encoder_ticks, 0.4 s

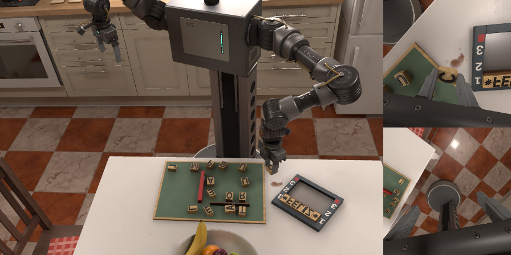R joints 157 42 -125 129 -72 45 -171, 371 -301 1192, 0 0 -100, -34 -94 0, 110. L joints 89 61 -113 123 -70 -13 117, 381 385 833, 0 0 -100, 54 84 -1, 35. Torso joints 732. Camera 1389 721 1999, -62 -42 -66, -48 87 -10
3829,2525,626,3518,1228,2556,106,110,3061,2743,762,3450,1254,1902,3378,35,732

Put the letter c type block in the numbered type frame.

3825,2527,626,3521,1230,2551,109,110,3075,2808,735,3351,1284,1931,2734,29,735
